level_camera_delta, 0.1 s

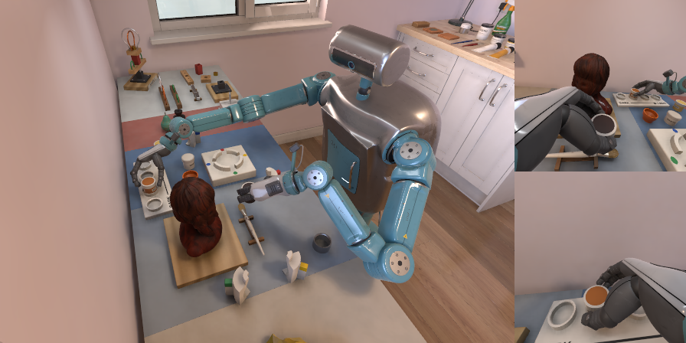R -353 701 727, 3 68 -73, -100 0 -3, 57, tips 15 10 125, 21 82 126, 4 83 126. L -8 618 620, -43 67 60, 81 0 59, 40, tips 15 -18 124, 21 -73 125, 4 -72 125. Base. Camera 759, 2 66 75, 100 -2 0

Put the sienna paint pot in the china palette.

R500491509500500500499t500500500i500499500m500500500 L500500500500500500485t501485498i499511498m500505498 B500500500
